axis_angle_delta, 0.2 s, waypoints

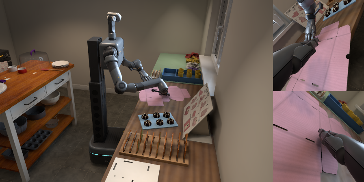R 544 -176 -11, 3 3 -100, 24 97 3, 28, tips 58 103 74, 33 143 96, 6 152 102, -22 145 97. L 353 38 62, 10 -7 -99, -73 68 -12, 29, tips 58 -103 74, 33 -143 97, 6 -153 101, -22 -144 97. Base. Camera 449 -1839 891, -8 90 -44, 99 10 2

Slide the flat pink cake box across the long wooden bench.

right position: -0.1 -0.1 -0.3; rotation: -0.87 0.48 -0.15 1.1; gripper: 2.5; index: 0.0 0.0 0.1; middle: 0.0 -0.5 0.5; ring: 0.0 0.0 0.0
left position: -0.6 -0.5 0.3; rotation: -0.09 -0.09 0.99 8.6; gripper: 2.8; index: 0.0 0.0 0.0; middle: 0.0 0.0 0.0; ring: 0.0 0.0 0.0
